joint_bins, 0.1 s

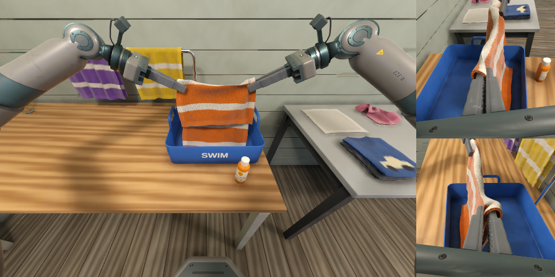R joints 88 54 -60 103 -60 64 -26, 615 -152 303, 20 83 -53, 97 -24 0, 8. L joints 94 51 -69 107 117 -56 -19, 613 90 300, 22 -83 -52, -97 -25 0, 3. Torso joints 560. Base. Head 0 42. Camera 139 -1 492, 74 0 -67, 0 -100 0

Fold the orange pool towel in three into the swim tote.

126 125 127 122 127 129 123 13 127 126 126 123 129 128 123 0 127 128 128 128 128 128
